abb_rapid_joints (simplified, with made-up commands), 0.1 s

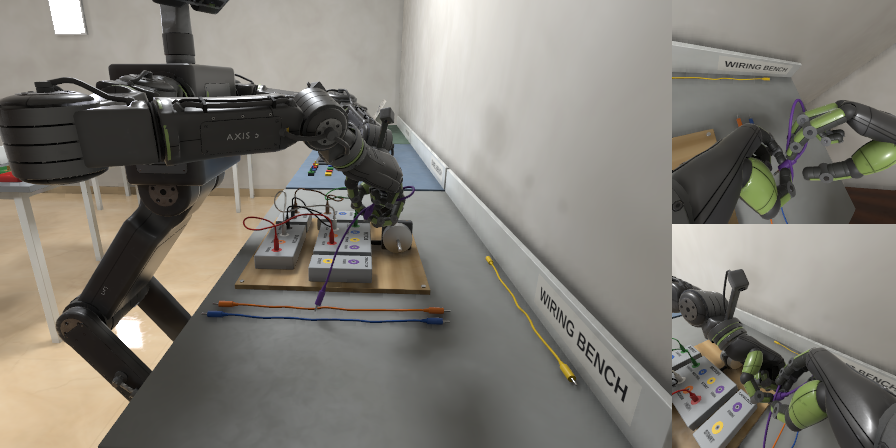R joints 78 82 -77 113 110 -45 15, 439 -252 207, -12 52 -84, 95 30 5, 22, tips 15 28 124, 23 65 125, 6 65 125, -10 40 66, -21 39 59. L joints 85 4 -98 79 104 -29 77, 432 -244 169, -55 -74 -40, -81 35 46, 0, tips 18 -36 106, 19 -56 108, 6 -45 62, -10 -43 56, -22 -42 51. Torso joints 415. Base. Camera 428 -951 407, -6 94 -33, 100 7 0
T_ROB_R: MoveAbsJ [77.6,81.8,-76.7,113.4,110.5,-45.5,15.1], v10, fine, tool0;
T_ROB_R: g_MoveTo 22.1;
T_ROB_R: Set_thumb [15.2,28.0,124.1];
T_ROB_R: Set_index [23.4,64.7,125.5];
T_ROB_R: Set_middle [6.5,65.4,125.4];
T_ROB_R: Set_ring [-9.7,40.4,65.8];
T_ROB_R: Set_little [-21.2,39.3,59.4];
T_ROB_L: MoveAbsJ [84.9,4.1,-97.7,79.0,104.1,-29.2,77.5], v10, fine, tool0;
T_ROB_L: g_MoveTo 0.0;
T_ROB_L: Set_thumb [18.3,-35.8,106.0];
T_ROB_L: Set_index [18.5,-56.5,107.6];
T_ROB_L: Set_middle [6.2,-45.1,62.2];
T_ROB_L: Set_ring [-10.2,-43.5,55.6];
T_ROB_L: Set_little [-22.2,-42.1,50.9];
Set_torso [415.2];
Set_base [0.0,0.0,0.0];

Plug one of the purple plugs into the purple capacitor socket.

T_ROB_R: MoveAbsJ [76.6,81.9,-77.0,112.1,111.5,-44.9,12.8], v80, fine, tool0;
T_ROB_R: g_MoveTo 22.7;
T_ROB_R: Set_thumb [15.4,27.8,124.1];
T_ROB_R: Set_index [23.4,65.1,124.8];
T_ROB_R: Set_middle [6.5,65.2,124.7];
T_ROB_R: Set_ring [-9.7,39.6,66.6];
T_ROB_R: Set_little [-20.6,39.4,59.3];
T_ROB_L: MoveAbsJ [84.9,4.1,-97.6,79.0,104.2,-29.3,77.4], v20, fine, tool0;
T_ROB_L: Set_thumb [19.3,-46.0,101.1];
T_ROB_L: Set_index [20.8,-47.6,102.5];
T_ROB_L: Set_ring [-10.3,-43.7,55.4];
T_ROB_L: Set_little [-21.8,-42.1,51.0];
Set_base [-0.1,0.0,0.0];
